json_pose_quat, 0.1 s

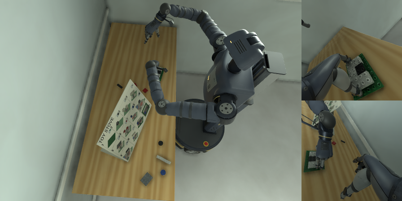R 525 -334 204, 0 0 -100, 75 66 0, 72, tips 15 -12 123, 15 105 124, 6 44 81, -10 40 75, -21 39 78. L 471 -189 24, 2 -1 -100, 14 99 -1, 91, tips 14 8 124, 24 -97 126, 6 -97 125, -10 -43 56, -22 -42 51. Base. Camera 429 631 1186, 3 -43 -90, -99 -14 4
{"right": {"position": [0.525, -0.334, 0.204], "rotation": [0.001, 0.410, 0.912, 0.002], "gripper": 0.072, "thumb": [0.015, -0.012, 0.123], "index": [0.015, 0.105, 0.124], "middle": [0.006, 0.044, 0.081], "ring": [-0.010, 0.040, 0.075], "little": [-0.021, 0.039, 0.078]}, "left": {"position": [0.471, -0.189, 0.024], "rotation": [0.008, 0.070, 0.997, -0.007], "gripper": 0.091, "thumb": [0.014, 0.008, 0.124], "index": [0.024, -0.097, 0.126], "middle": [0.006, -0.097, 0.125], "ring": [-0.010, -0.043, 0.056], "little": [-0.022, -0.042, 0.051]}, "base": [0.000, 0.000, 0.000]}

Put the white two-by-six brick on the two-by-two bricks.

{"right": {"position": [0.528, -0.336, 0.202], "rotation": [-0.001, 0.409, 0.912, 0.002], "gripper": 0.071, "index": [0.016, 0.106, 0.124], "middle": [0.006, 0.043, 0.076], "ring": [-0.010, 0.040, 0.070], "little": [-0.021, 0.039, 0.061]}, "left": {"position": [0.471, -0.187, 0.004], "rotation": [0.002, 0.071, 0.997, 0.000], "gripper": 0.076, "thumb": [0.016, -0.032, 0.125], "index": [0.023, -0.081, 0.128], "middle": [0.006, -0.080, 0.124]}}
